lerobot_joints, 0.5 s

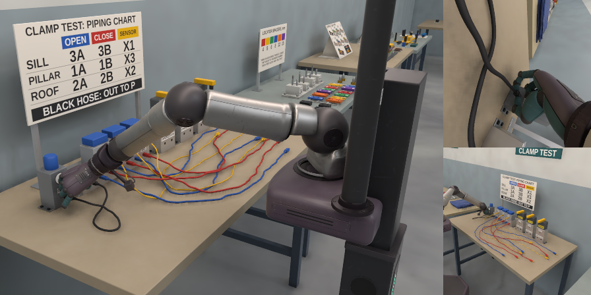R joints -40 77 -47 71 -52 -44 11, 753 222 30, 73 -12 -67, 8 99 -10, 0, tips 16 37 105, 27 58 107, 6 45 63, -11 43 55, -22 43 51. Torso joints 743. Base. Camera -228 1044 671, 45 -81 -37, -87 -49 2
{"j1.pos": -39.6, "j2.pos": 77.0, "j3.pos": -47.2, "j4.pos": 70.7, "j5.pos": -51.5, "j6.pos": -44.4, "j7.pos": 11.1, "grip.pos": 0, "thumb_x.pos": 15.6, "thumb_y.pos": 36.8, "thumb_z.pos": 105.1, "index_x.pos": 26.5, "index_y.pos": 57.7, "index_z.pos": 107.1, "middle_x.pos": 6.2, "middle_y.pos": 45.4, "middle_z.pos": 63.0, "ring_x.pos": -10.6, "ring_y.pos": 43.2, "ring_z.pos": 55.2, "little_x.pos": -22.2, "little_y.pos": 42.6, "little_z.pos": 50.6, "t1.pos": 742.5, "forward.pos": 0.0, "left.pos": 0.0, "turn_left.pos": 0.0}

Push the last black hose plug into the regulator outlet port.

{"j1.pos": -39.7, "j2.pos": 77.1, "j3.pos": -47.1, "j4.pos": 69.8, "j5.pos": -52.1, "j6.pos": -44.0, "j7.pos": 11.9, "grip.pos": 0, "thumb_x.pos": 19.7, "thumb_y.pos": 51.7, "thumb_z.pos": 96.1, "index_x.pos": 20.5, "index_y.pos": 46.1, "index_z.pos": 99.1, "middle_x.pos": 6.2, "middle_y.pos": 45.4, "middle_z.pos": 63.1, "ring_x.pos": -10.8, "ring_y.pos": 43.4, "ring_z.pos": 54.9, "little_x.pos": -22.2, "little_y.pos": 42.4, "little_z.pos": 51.1, "t1.pos": 742.5, "forward.pos": 0.0, "left.pos": 0.2, "turn_left.pos": 0.0}
